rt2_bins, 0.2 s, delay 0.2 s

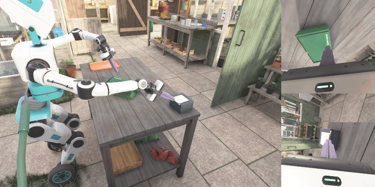R 769 -526 98, 82 -16 -55, -56 -1 -83, 0. L 552 -56 151, 31 -22 -92, 77 63 11, 0. Base. Camera 189 -1203 689, 38 75 -54, 89 -45 1

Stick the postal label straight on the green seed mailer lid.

0 125 128 134 128 128 128 249 128 128 128 128 128 128 255 128 128 128
